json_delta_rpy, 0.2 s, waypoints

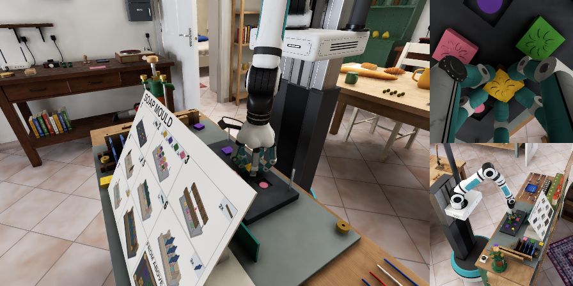R 435 289 52, 2 -1 -100, -95 30 -2, 32, tips 0 -24 146, 24 -8 146, 14 19 146, -15 20 145, -23 -7 146. Base. Camera 782 674 441, -43 -74 -52, -86 50 0

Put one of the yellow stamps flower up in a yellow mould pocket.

{"arm": {"position": {"x": 0.0, "y": 0.4, "z": -3.3}, "rotation": {"roll": 0.1, "pitch": -0.1, "yaw": 0.0}, "grip": 0.11, "thumb": {"thumb_x": 0.0, "thumb_y": 7.7, "thumb_z": -3.1}, "index": {"index_x": -13.9, "index_y": 4.1, "index_z": -6.9}, "middle": {"middle_x": -5.5, "middle_y": -8.8, "middle_z": -4.3}, "ring": {"ring_x": 7.1, "ring_y": -5.2, "ring_z": -3.3}, "little": {"little_x": 10.1, "little_y": -0.9, "little_z": -4.1}}, "base": {"forward": 0.2, "left": -0.1, "turn_left": 0.0}}
